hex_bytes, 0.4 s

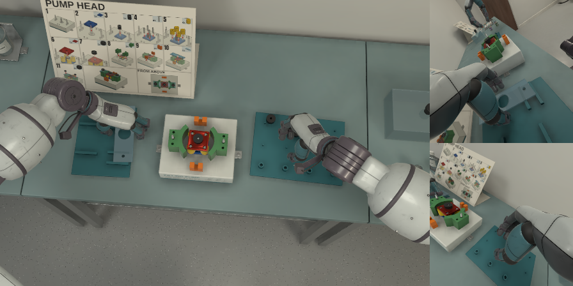R 209 1280 422, -22 97 -4, -17 0 99, 36, tips 22 30 153, 33 86 154, 9 86 154. L -254 1401 501, 0 100 0, -100 0 0, 68, tips 21 -14 153, 34 -102 155, 9 -102 154. Base. Camera 1437, 1 95 32, 100 -1 0

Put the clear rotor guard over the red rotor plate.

800800800800800800B2580080080080080080080080080080780584B8008008006DD800800800800800800800800800800800800
